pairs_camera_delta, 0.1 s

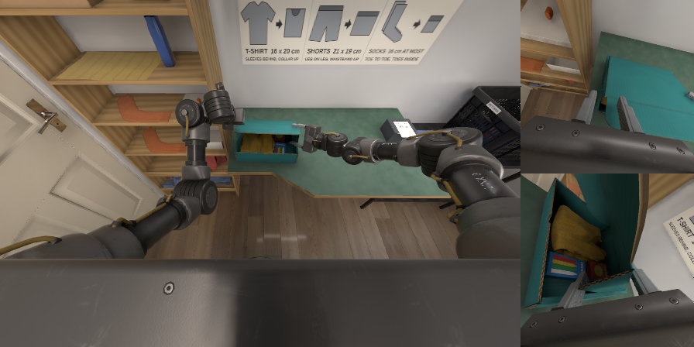R 155 -183 807, -68 -35 65, 3 -89 -45, 71. L -106 -205 690, 4 -10 99, 100 4 -3, 37. Base. Head 0 57. Camera 711, 0 -54 -84

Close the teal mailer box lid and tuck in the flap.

R: position x=+0 y=+0 z=+0 | L: position x=+27 y=+3 z=-7 rotation rx=-3.5 ry=-0.4 rz=+0.3 grip=+7 | base forward=+0 left=+0 turn_left=+0.0
